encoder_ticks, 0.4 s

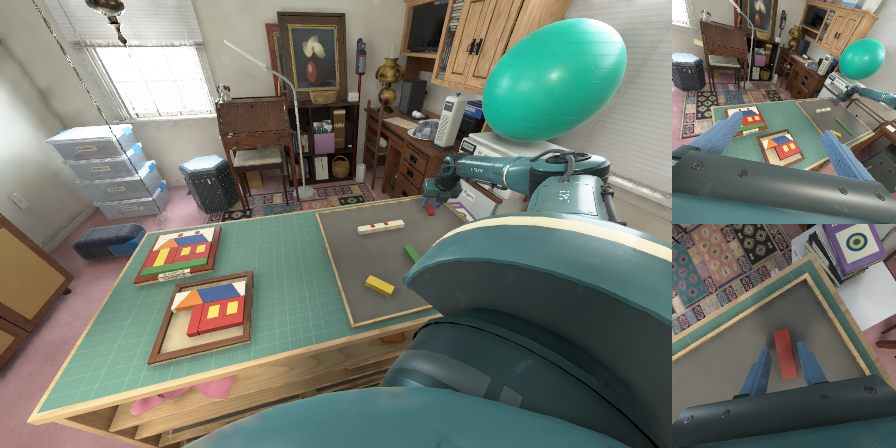R joints 62 89 -85 55 -83 48 14, 354 -779 896, 28 -28 -92, -73 -68 -1, 37. L joints 50 40 -1 111 -83 86 -10, 466 191 1246, 42 -85 -33, -88 -46 8, 110. Torso joints 416. Base. Head -43 39. Camera 92 -59 1355, 57 -53 -63, -68 -73 0
2758,3057,1080,2679,1107,2597,2211,37,2618,2503,2037,3310,1101,3024,1936,110,416,0,0,2048,1558,2491

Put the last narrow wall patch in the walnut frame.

2751,3052,1075,2675,1114,2587,2210,37,2618,2503,2037,3310,1101,3024,1935,110,416,0,0,2048,1558,2491
